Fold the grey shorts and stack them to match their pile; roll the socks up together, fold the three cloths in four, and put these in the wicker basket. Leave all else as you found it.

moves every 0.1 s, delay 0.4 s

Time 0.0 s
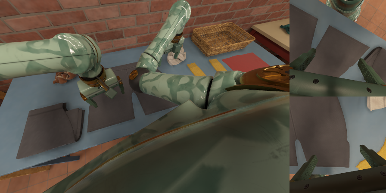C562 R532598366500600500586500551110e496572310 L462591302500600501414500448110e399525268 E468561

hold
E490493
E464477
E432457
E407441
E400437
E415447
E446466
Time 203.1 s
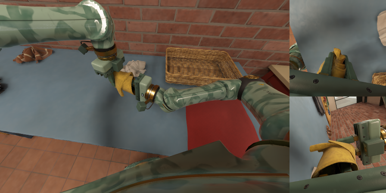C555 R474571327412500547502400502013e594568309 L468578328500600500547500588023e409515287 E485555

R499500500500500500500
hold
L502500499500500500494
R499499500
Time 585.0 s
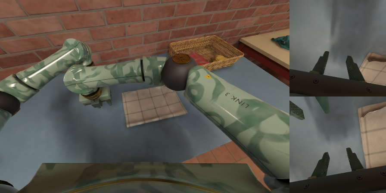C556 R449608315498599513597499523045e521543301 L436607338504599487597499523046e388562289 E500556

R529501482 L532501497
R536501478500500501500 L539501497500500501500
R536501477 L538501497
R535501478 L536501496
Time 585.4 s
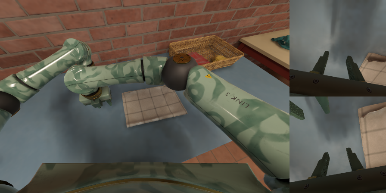C556 R449608315497599513597500523045e522543301 L437607338504599487597500523046e389562289 E500556

R535502478 L537501496e523506512
R535501477 L538501496
R533501479 L535501497
R521501486 L521500498
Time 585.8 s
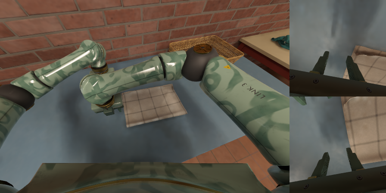C556 R464608305496599514597501523045e535540307 L452608336503599487597501523046e396562295 E500556

L507500499
hold
hold
R500508501 L501508498
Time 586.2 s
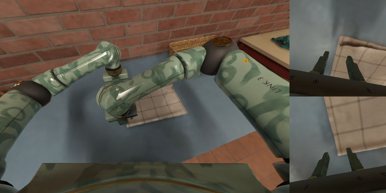C556 R477609296496599514597501523045e545538310 L467609335503599487597501523046e406564300 E500556

R499516502 L501516497
R499520502 L501520497
R498519503 L501520498
R498519502 L501520498
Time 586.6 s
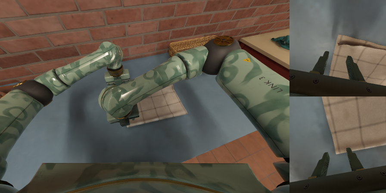C556 R478610296496599513597500523045e546538310 L468610335503599487597500523046e408565300 E500556

R499518502 L501518497500500500500
R499511501 L501511498
hold
hold
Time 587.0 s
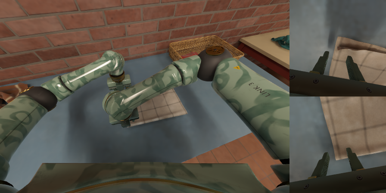C556 R477619298497599513597500523045e546545309 L469619334503599487597500523046e409571298 E500556

hold
R500501500 L500501499
hold
hold
R500502500 L500502500
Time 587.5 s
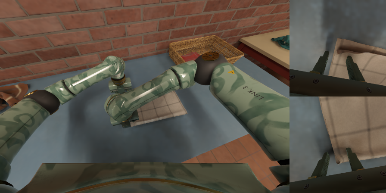C556 R477622298497599513597500523045e545547309 L469622334503599487597500523045e409573297 E500556

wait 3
R500503500 L500503499
hold
hold
R501503500500500501495 L501503500499500501495
R502503500500500501490 L502503500499500501489
R503503500 L502503500
R502503500500500501494 L501503500500500500492
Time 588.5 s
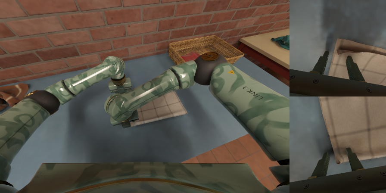C556 R477622298497599514597500523045e545547309 L469622334503599487597500523045e409573297 E500556

R503503501 L502503500
R503503501500500500490 L502503500499500501495
R503503501 L502503500
R503503501500500500497 L502503500500500501493
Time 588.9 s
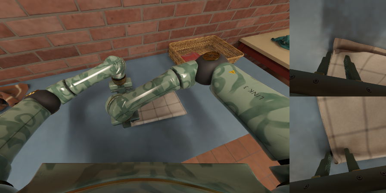C556 R478622298497599514597500523029e546547309 L470622334503599487597500523027e410573298 E500556

L503503500500500500500
R503503501500500500494 L502503501500500500495
R504503501 L503503501
R504503501500500500495 L502503501500500501497
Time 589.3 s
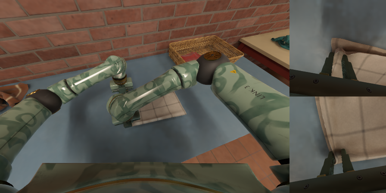C556 R479622299497599514597500523017e547547309 L471622334503599486597500523016e411573298 E500556

R504503501 L503503501
R503503500 L503503500
R504503500 L502503501
R504503500 L502503501
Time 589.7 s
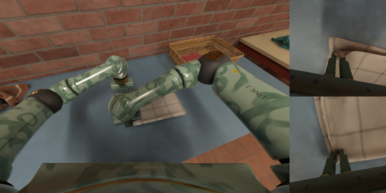C556 R480622299496599514597500523006e548547310 L472622335503599487597500523007e412573298 E500556

R503503500499500500495
hold
hold
R500502499501500495507e489502498 L500502501501500495505
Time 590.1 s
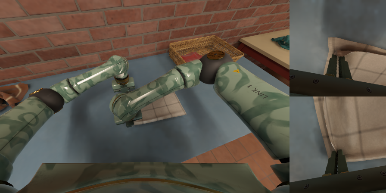C556 R481622299496599515597500523004e549547310 L473622335503599487597501523007e413573299 E500556

R499502499502500492513 L500501501502500492507
R497502498 L497501500
R496502499500501499508 L496502499500500499507
R497502499499501501500 L497502499499500502500
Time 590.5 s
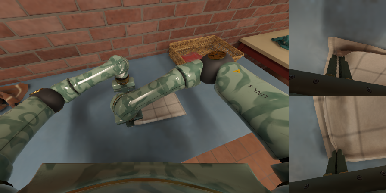C556 R481622299497599514597500523002e550547310 L473622335503599487597500523007e413572299 E500556

R496502499499500502506 L496502499499500502506
R496503499 L495503499
R496503499500500501500 L495503498500499501500
hold
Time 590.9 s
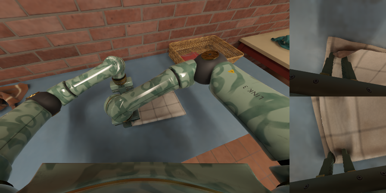C556 R479622299502599515597494523022e544546309 L472622335509599488597494523020e410574297 E500556

R499504499 L498504500
L499504500
hold
hold
